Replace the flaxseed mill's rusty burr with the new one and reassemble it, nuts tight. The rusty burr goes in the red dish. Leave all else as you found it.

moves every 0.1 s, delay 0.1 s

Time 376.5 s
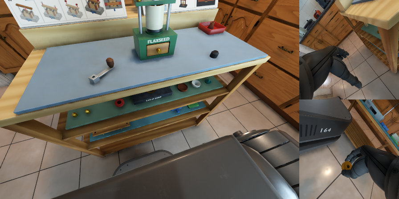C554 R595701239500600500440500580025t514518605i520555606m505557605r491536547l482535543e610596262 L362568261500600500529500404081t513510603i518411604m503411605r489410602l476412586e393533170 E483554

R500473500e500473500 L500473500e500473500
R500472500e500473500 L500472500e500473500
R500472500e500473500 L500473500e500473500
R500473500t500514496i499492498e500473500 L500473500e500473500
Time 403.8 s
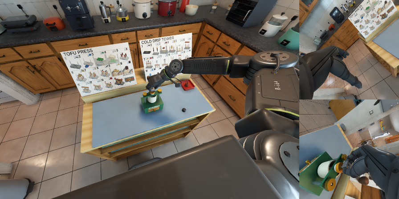C554 R504617353483595527406493467016t513524604i519553606m505553605r491536547l482535543e592552314 L362570261500600500529500404081t513510603i518411604m503411605r489410602l476412586e393533169 E483554

Rt500522492i499490496
R501500499
hold
hold
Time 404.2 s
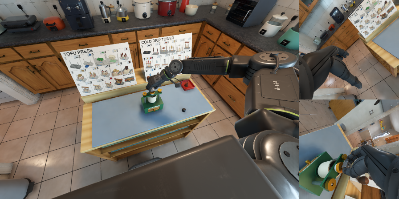C554 R504618353483595527406493467016t513524604i519553605m505553605r491536547l482535543e591552315 L362570261500600500529500404081t513510603i518411604m503411605r489410602l476412586e393533169 E483554

hold
R500502499
R500505499
R500507499
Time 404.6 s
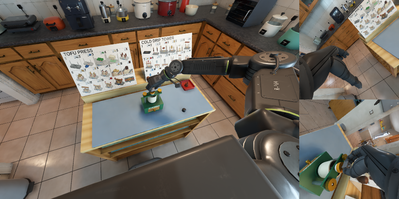C554 R504618353483595527406493467016t512524604i519553605m505553605r491536547l482535543e592553315 L362570261500600500529500404081t513510603i518411604m503411605r489410602l476412586e393533169 E483554

R501507499
hold
R500502499
Rt502522492i499491497m499487493
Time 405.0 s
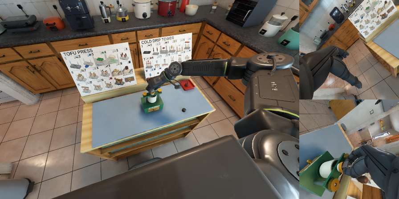C554 R504620353483595527406493467016t512524604i519553605m505553605r491536547l482535543e591554315 L362570261500600500529500404081t513510603i518411604m503411605r489410602l476412586e393533169 E483554

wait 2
Rt501512497i500496499m500494497
Rt500501500i499500500m501500500
Rt500499500i500501500m500501500
Rt500499500i500502500m500502500
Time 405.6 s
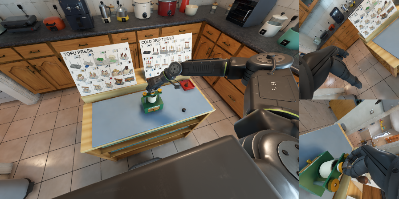C554 R504620353483595527406493467018t512523604i520553605m505553605r491536547l482535543e591554315 L362570261500600500529500404081t513510603i518411604m503411605r489410602l476412586e393533169 E483554

Rt500499500i500502500m500502500
Rt500498500i500503500m500503500
Rt500492500i500508500m500509500r500499503l500499503
R501499499t501492500m500508500
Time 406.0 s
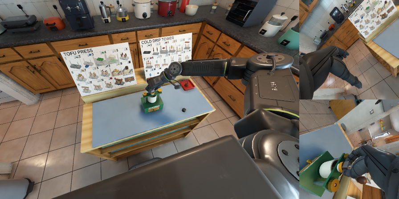C554 R503621353483595527406493467023t512520604i519555605m505556605r491536547l482535543e591554315 L362570261500600500529500404081t513510603i518411604m503411605r489410602l476412586e393533169 E483554

Rt501495500i500506500r500498506l501498505e499495501
Rt501499500l500499502
Rt500501500r500500503l501498503
Rt500501500r500500502l501499502
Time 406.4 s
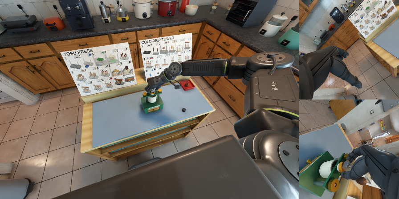C554 R504620353483595527406493467037t512514604i519563605m505564605r491534552l482533547e591553315 L362570261500600500529500404081t513510603i518411604m503411605r489410602l476412586e393533169 E483554

R501493499i501500500
R501481499r500500502l500500501
R501468499l500500501
R502458499
